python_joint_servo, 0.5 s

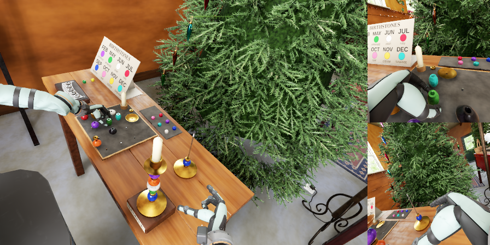R joints 4 40 -9 111 98 -49 43, 433 -174 184, 0 93 -37, 100 0 0, 61, tips 13 -11 103, 13 89 104, 5 36 63. L joints -2 56 -24 102 21 -35 111, 439 371 27, 41 -48 -78, -77 -64 0, 16, tips 13 -19 104, 13 -60 105, 5 -36 62. Torso joints 360. Base. Camera 172 -323 662, 56 52 -64, 76 -63 15
right.servo_j([0.076, 0.690, -0.155, 1.934, 1.706, -0.848, 0.759])
right.gripper.move(0.061)
right.move_thumb(0.013, -0.011, 0.103)
right.move_index(0.013, 0.089, 0.104)
right.move_middle(0.005, 0.036, 0.063)
left.servo_j([-0.041, 0.986, -0.410, 1.776, 0.367, -0.608, 1.935])
left.gripper.move(0.016)
left.move_thumb(0.013, -0.019, 0.104)
left.move_index(0.013, -0.060, 0.105)
left.move_middle(0.005, -0.036, 0.062)
torso.move(0.360)
base.move(0.000, 0.000, 0.000)

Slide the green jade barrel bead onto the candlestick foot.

right.gripper.move(0.060)
right.move_thumb(0.013, -0.010, 0.103)
right.move_index(0.014, 0.089, 0.104)
left.servo_j([-0.040, 0.984, -0.411, 1.774, 0.366, -0.608, 1.934])
left.gripper.move(0.000)
left.move_thumb(0.013, -0.028, 0.103)
left.move_index(0.013, -0.050, 0.104)
left.move_middle(0.005, -0.036, 0.061)
